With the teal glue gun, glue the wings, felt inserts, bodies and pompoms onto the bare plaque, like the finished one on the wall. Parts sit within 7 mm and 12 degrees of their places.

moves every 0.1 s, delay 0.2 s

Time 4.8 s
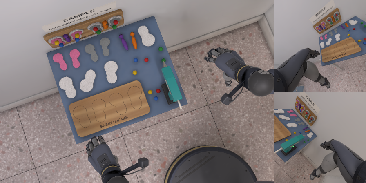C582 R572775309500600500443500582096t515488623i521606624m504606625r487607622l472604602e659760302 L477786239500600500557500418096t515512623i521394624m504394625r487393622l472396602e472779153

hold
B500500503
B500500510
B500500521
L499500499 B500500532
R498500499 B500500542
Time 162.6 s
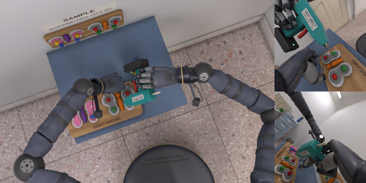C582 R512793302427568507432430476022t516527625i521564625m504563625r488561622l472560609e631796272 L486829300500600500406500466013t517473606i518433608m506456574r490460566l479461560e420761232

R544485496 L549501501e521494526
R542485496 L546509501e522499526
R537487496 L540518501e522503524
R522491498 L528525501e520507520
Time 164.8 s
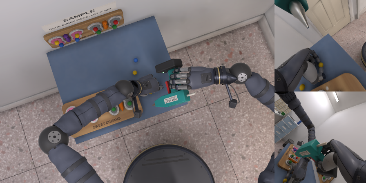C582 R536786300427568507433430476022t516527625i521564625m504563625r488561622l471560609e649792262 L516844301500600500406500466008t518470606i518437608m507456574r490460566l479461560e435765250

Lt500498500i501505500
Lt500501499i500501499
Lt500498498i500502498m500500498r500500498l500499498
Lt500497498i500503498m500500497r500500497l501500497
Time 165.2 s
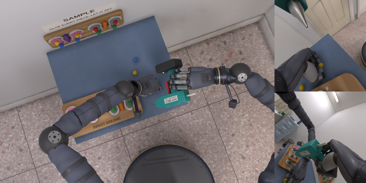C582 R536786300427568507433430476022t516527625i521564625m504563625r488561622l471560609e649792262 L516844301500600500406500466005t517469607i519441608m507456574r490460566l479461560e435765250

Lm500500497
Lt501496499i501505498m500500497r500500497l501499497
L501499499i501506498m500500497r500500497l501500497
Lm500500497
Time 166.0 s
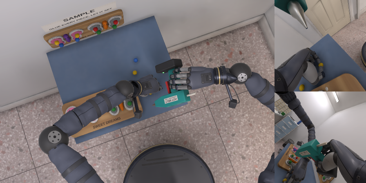C582 R536786300427568507433430476022t516527625i521564625m504563625r488561622l471560609e649792262 L516844301500600500406500466002t518467606i518442608m507456567r491460560l479461554e435765250

R494501499 L498477499m500500497r499499498l500499498
R481505497 L494466498e492481492
R470508496 L483466495e484483484
R465509495 L466477491m500499499r500498499l500499499e476492475
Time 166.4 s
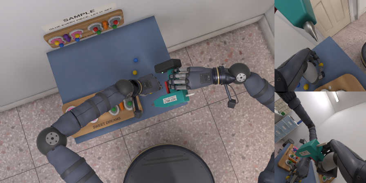C582 R535786300427568507433430476022t516526625i521564625m504563625r488561622l471560609e649792263 L516837301500600500406500466002t518466606i518442608m507456564r490460557l479460552e434763249

R463510495 L453489488e471499467
R463510495 L448496487e472505465
R464510496l501500500 L448499487500501500500e474508464
R464510496 L449499488e478506465
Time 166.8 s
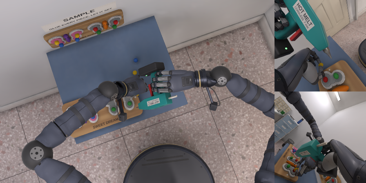C582 R517792297427568507433430476022t516527625i521564625m504563625r488561622l471560609e637795269 L497829296500600500406500466002t518466606i518442608m507455563r490458556l478459551e422759234

R464511495 L449500487e481505465
R464510495501500500500 L449500487e484504466
R464510496l500498500 L449502487
R464510496 L449506487
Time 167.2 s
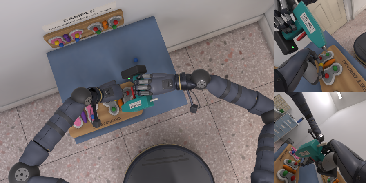C582 R503797296427568507433430476022t515527625i521564625m504563625r488561622l472561609e628796273 L477828291500600500406500466002t518466606i518442608m507455563r490458556l478459551e414761222

R466509495 L457512489
R469509496 L470519493
R478506497l501500500e480500502 L484518496
R491502499e492496502 L494509499
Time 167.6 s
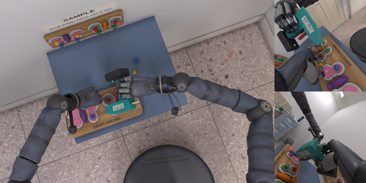C582 R485802294427568507432431475022t515527625i521564625m504563625r488561622l472560609e611799276 L456834286501600500406501466002t518466606i518442608m507455563r490458556l478459551e409765208

Re499498501
hold
R501498499
Rl500499499
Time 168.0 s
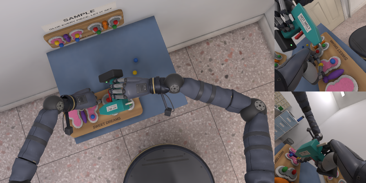C582 R483803294427568507432430476022t515527625i521564625m504563625r488561622l472560609e609798277 L454836286500600500406500466002t518466606i518442608m507455563r490458556l478459551e409765208

L500500499
L500504499
L500509499t500498499i501504498r500499499
L500507500t500499500i500501500r500499500
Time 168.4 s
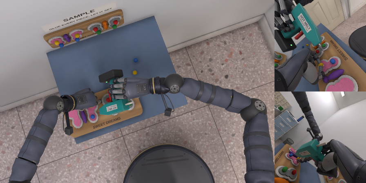C582 R483803294427568507432430476022t515527625i521564625m504563625r488561622l472560608e609798277 L454837286500600500406500466002t518466606i518442608m507455563r490458556l478459551e409766208

L500503500t500501500i500499500r500501500
Lt500503500i500498500r500501500
Lt500504501i499496500
Lt500505501i499495500
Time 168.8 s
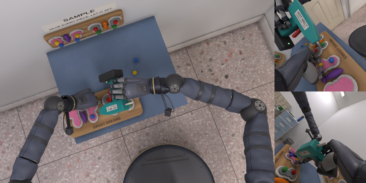C582 R483803294427568507432430476022t515527625i521564625m504563625r488561622l472560608e609798277 L454839286500600500406500466004t518467606i518441608m507455563r490458556l478459551e409766209

Lt500503500i499494500m500501505r500501502l500501501
L500500499m500502507r500501506l500502505
R499499499 L501498499m500502508r500501505
R489500494l499499500 L501490499m500500506
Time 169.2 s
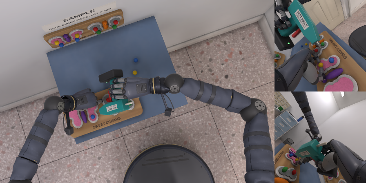C582 R483803294427568507432430476022t515527625i521564625m504563625r488561622l472560608e609798277 L454839286500600500406500466011t518472606i517435608m507457567r490459558l478460552e409766209

R477501489 L498481499t499501500i500499500r500500502l500499503
R471502487 L489482497m500499503r500500502l500499503
R471504488500500500500 L480488495
R473507489 L475494494r500500502
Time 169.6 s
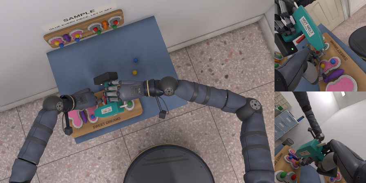C582 R474804290427568507432430475022t515527625i521564625m504563625r488561622l471560609e602798277 L452833285500600500406500466012t517472606i517434608m507457573r490460563l478460557e409765207

R474510491e476501498 L474498494r500500502
R476515492500500500500 L476502494l501501501
R479516494 L480504494r500500502
R488510496 L493498498
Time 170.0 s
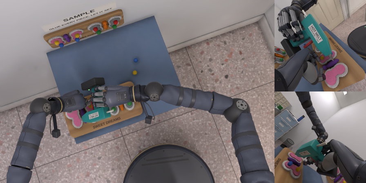C582 R463809286428569507432431476022t515527625i521564625m504563625r488561622l471560609e591799276 L441832283500600500406500466013t517473606i517433608m507456574r490460565l478460559e408765202

L507490501
R502498500 L511489502e500495502
L509492501500500500500e499496502
Li500498500e499498501
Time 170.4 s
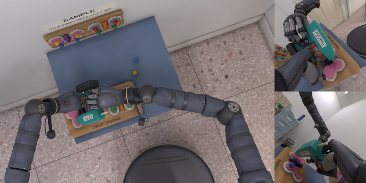C582 R460812285427568507432431476022t515526625i521564625m504563625r488561622l471560609e588801274 L441830282500600500406500466012t517473606i517435608m507456574r490460566l479461559e408765201

L503497500500500500500
Li499497500
R500500499500499500500 Li499496500
L504497501
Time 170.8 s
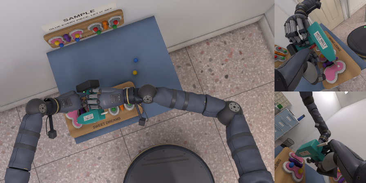C582 R460812285427568507432431476022t515526625i521564625m504563625r488561622l471560609e588801274 L441830282500600500406500465012t517473606i518435608m507456574r490460566l479461559e408764201

R499501499 Li499496500
R501500499 L502498500
R512490501 L497500499
R526481503 L494502500i499496500
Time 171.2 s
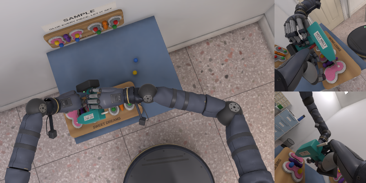C582 R460811286427568506432431476022t515526625i521564625m504563625r488561622l471560609e588801274 L441830282500600500406500465012t517473606i517434607m507456574r490460566l479461559e408764201

R539479505501500500500l501499500e538484511 L507498509i500499500
R547482506 L524493521i500502500
R551489505 L536493531e509495533
R552495505 L541497535e513493540
